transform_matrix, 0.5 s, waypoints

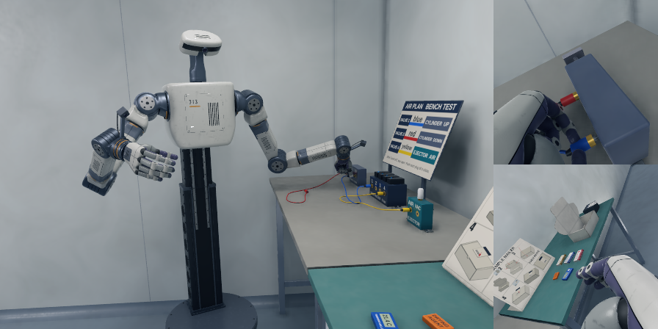R 588 -221 294, 22 93 -31, 97 -24 -3, 96, tips 15 -12 123, 21 106 124, 4 106 125, -13 107 122, -28 104 102. L 111 743 42, 10 25 -96, 93 -36 0, 2, tips 18 -32 107, 19 -54 110, 6 -45 63, -10 -43 56, -22 -42 51. Base. Camera 1539 -367 442, -92 35 -18, 36 93 -4
right matrix: 0.103 0.969 0.224 0.588 0.289 -0.244 0.925 -0.221 0.952 -0.031 -0.306 0.294; gripper: 0.096; thumb: 0.015 -0.012 0.123; index: 0.021 0.106 0.124; middle: 0.004 0.106 0.125; ring: -0.013 0.107 0.122; little: -0.028 0.104 0.102
left matrix: 0.351 0.931 0.095 0.111 0.897 -0.364 0.252 0.743 0.270 -0.003 -0.963 0.042; gripper: 0.002; thumb: 0.018 -0.032 0.107; index: 0.019 -0.054 0.110; middle: 0.006 -0.045 0.063; ring: -0.010 -0.043 0.056; little: -0.022 -0.042 0.051
base: 0.000 0.000 0.000

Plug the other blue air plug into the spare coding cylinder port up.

right matrix: 0.104 0.969 0.224 0.588 0.290 -0.244 0.925 -0.220 0.951 -0.031 -0.307 0.294
left matrix: 0.352 0.931 0.096 0.119 0.896 -0.365 0.253 0.756 0.271 -0.004 -0.963 0.043; gripper: 0.000; thumb: 0.020 -0.050 0.095; index: 0.025 -0.030 0.090; ring: -0.011 -0.042 0.056; little: -0.021 -0.042 0.051
